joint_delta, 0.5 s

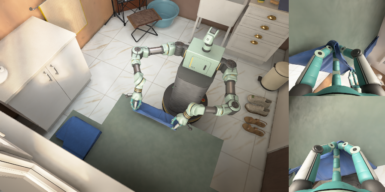R joints 99 53 -98 93 -124 67 2, 659 -316 884, 60 10 -80, -71 -38 -59, 2, tips 0 -7 147, 4 8 147, -10 5 147. L joints 89 23 -82 86 -131 76 44, 661 17 884, 49 -35 -80, 86 9 50, 0, tips 0 9 148, 6 -6 149, -4 -6 147. Torso joints 215. Base. Camera 1174 40 2183, -44 -23 -87, -47 88 0

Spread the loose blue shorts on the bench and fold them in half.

R500500500500499500500539t500529478i467476466m537480467 L500501500500499500501547t500467477i462524462m534523464 B500500500
